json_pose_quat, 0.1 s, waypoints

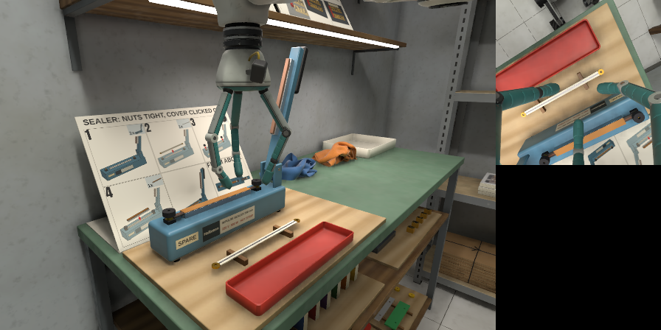R 522 -161 182, -1 0 -100, 89 45 -1, 59, tips 0 -36 199, 31 18 200, -31 18 200. Camera 198 204 342, 63 -73 -28, -76 -65 0
{"arm": {"position": [0.522, -0.161, 0.182], "rotation": [0.003, -0.525, -0.851, 0.002], "gripper": 0.059, "thumb": [0.000, -0.036, 0.199], "index": [0.031, 0.018, 0.200], "middle": [-0.031, 0.018, 0.200]}}

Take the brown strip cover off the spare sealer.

{"arm": {"position": [0.544, -0.180, 0.150], "rotation": [-0.003, -0.587, -0.810, 0.001], "thumb": [0.000, -0.037, 0.200]}}
